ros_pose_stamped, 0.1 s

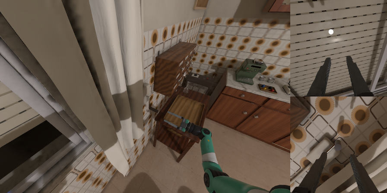R 356 -502 1009, 100 3 0, -3 74 -67, 54. L 529 353 1377, 93 21 31, -22 97 0, 36. Base. Head -55 42. Camera 248 -68 1580, 43 -61 -67, -82 -57 0
right_pose: {position: {x: 0.3565, y: -0.5023, z: 1.0089}, orientation: {x: -0.265, y: 0.657, z: -0.244, w: 0.663}}
right_gripper: {position: 0.0537}
left_pose: {position: {x: 0.5292, y: 0.3528, z: 1.3770}, orientation: {x: -0.065, y: 0.585, z: 0.092, w: 0.803}}
left_gripper: {position: 0.0357}
base: {forward: 0.0000, left: 0.0000, turn_left: 0.000}
head: {pan: -0.960, tilt: 0.733}

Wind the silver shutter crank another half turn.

finished: true
